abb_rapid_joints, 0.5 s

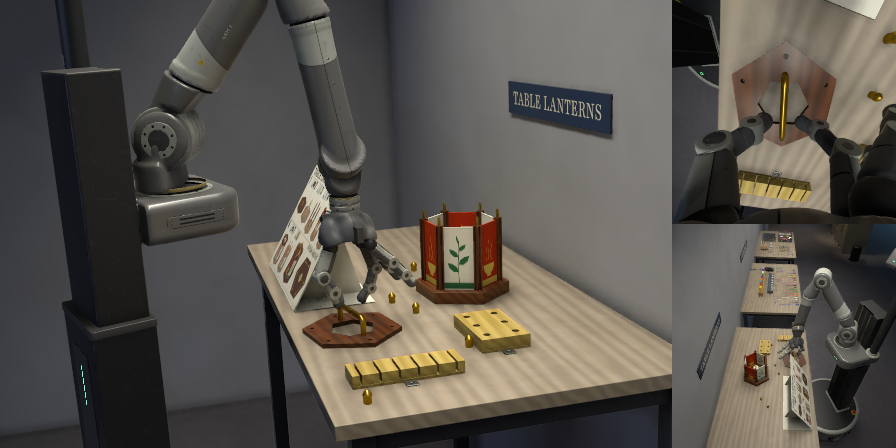R joints 38 29 6 141 -19 12 -14, 341 -176 79, 0 0 -100, 100 -10 0, 30, tips 0 -28 176, 30 124 157, 0 25 178, -30 124 157. Torso joints 852. Base. Camera -483 -1592 614, 48 85 -23, 86 -50 -6
MoveAbsJ [37.7,29.3,5.9,140.9,-19.2,11.7,-14.0], vmax, fine, tool0;
g_MoveTo 29.7;
Set_thumb [0.0,-27.8,176.2];
Set_index [30.3,124.2,157.2];
Set_middle [0.0,25.2,178.2];
Set_ring [-30.3,124.4,157.0];
Set_torso [851.8];
Set_base [0.0,0.0,0.0];

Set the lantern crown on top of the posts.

MoveAbsJ [35.3,33.9,3.2,140.2,-18.8,6.9,-11.8], vmax, fine, tool0;
g_MoveTo 29.3;
Set_thumb [0.0,-27.7,176.3];
Set_index [30.3,124.5,156.9];
Set_middle [0.0,24.7,178.1];
Set_ring [-30.3,124.2,157.6];
